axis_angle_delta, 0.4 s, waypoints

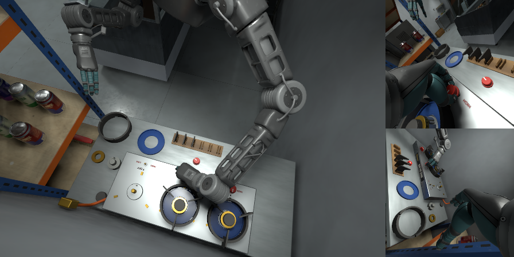R 436 -46 294, 41 2 -91, 30 94 15, 96, tips 15 -12 123, 21 106 124, 4 106 125, -13 107 122. L 389 452 111, 3 -5 -100, -15 99 -5, 23, tips 16 -24 124, 24 -61 125, 6 -62 125, -10 -43 56. Base. Camera 500 552 917, -31 -27 -91, -72 70 4

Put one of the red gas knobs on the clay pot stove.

right position: -0.1 0.0 0.0; rotation: -0.19 0.49 -0.85 0.6
left position: -0.3 0.0 -0.4; rotation: 0.38 -0.07 -0.92 2.5; gripper: 0.8; thumb: 0.0 -0.9 -0.2; index: -0.1 0.4 -0.1; middle: 0.0 0.7 -0.3; ring: 0.0 0.0 0.0
base: 0.0 -0.1 0.0
